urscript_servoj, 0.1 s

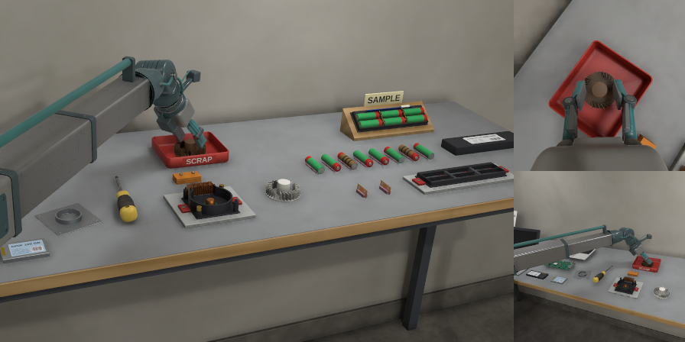R joints -51 90 221 221 -10 -54 -163, 733 781 843, 48 36 -80, 60 -80 0, 46. Torso joints 527. Camera 193 -714 1501, 39 82 -42, 91 -40 7
servoj([-0.8838, 1.5784, 0.221, 0.221, -0.1766, -0.9499, -2.8523])
rq_move(132)
set_torso([0.527])

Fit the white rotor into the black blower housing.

servoj([-0.8827, 1.5885, 0.221, 0.221, -0.1746, -0.9595, -2.8558])
